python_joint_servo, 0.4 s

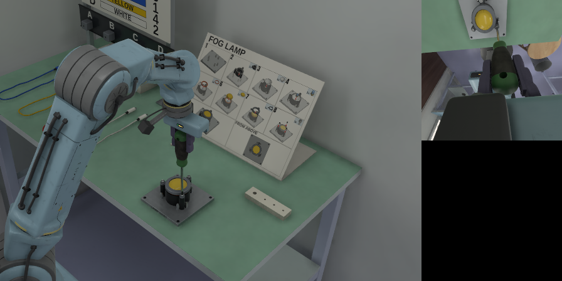R joints 34 20 46 107 -37 70 -7, 501 20 1023, 2 -1 -100, 13 -99 1, 31. Torso joints 460. Base. Camera -241 -696 1807, 62 51 -60, 66 -75 5
arm.servo_j([0.588, 0.350, 0.809, 1.863, -0.638, 1.220, -0.119])
arm.gripper.move(0.031)
torso.move(0.460)
base.move(0.000, 0.000, 0.000)

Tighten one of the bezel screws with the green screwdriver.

arm.servo_j([0.497, 0.355, 0.699, 1.829, -0.615, 1.226, 0.435])
arm.gripper.move(0.022)
